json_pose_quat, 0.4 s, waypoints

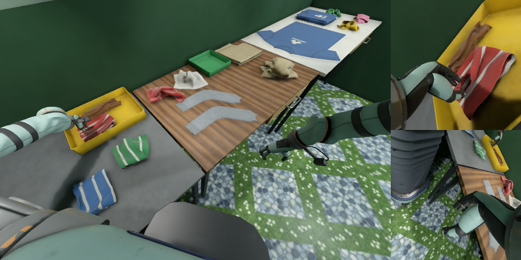R 423 -209 853, 0 -24 -97, 2 97 -24, 53, tips 13 7 104, 18 72 106, 3 72 105. L 382 658 834, 1 1 -100, -65 -76 -2, 21, tips 13 -23 104, 18 -56 105, 3 -56 105. Base. Head 14 49. Camera 120 21 1382, 56 16 -81, 25 -97 -2
{"right": {"position": [0.423, -0.209, 0.853], "rotation": [0.001, -0.008, -0.993, 0.121], "gripper": 0.053, "thumb": [0.013, 0.007, 0.104], "index": [0.018, 0.072, 0.106], "middle": [0.003, 0.072, 0.105]}, "left": {"position": [0.382, 0.658, 0.834], "rotation": [0.008, -0.937, 0.348, -0.004], "gripper": 0.021, "thumb": [0.013, -0.023, 0.104], "index": [0.018, -0.056, 0.105], "middle": [0.003, -0.056, 0.105]}, "base": [0.000, 0.000, 0.000], "head": [0.250, 0.848]}

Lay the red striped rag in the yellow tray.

{"right": {"position": [0.422, -0.209, 0.854], "rotation": [0.001, -0.008, -0.993, 0.120], "thumb": [0.013, 0.006, 0.104], "index": [0.018, 0.072, 0.105]}, "left": {"position": [0.382, 0.657, 0.829], "rotation": [0.008, -0.937, 0.349, -0.004], "index": [0.018, -0.055, 0.105]}, "head": [0.248, 0.848]}
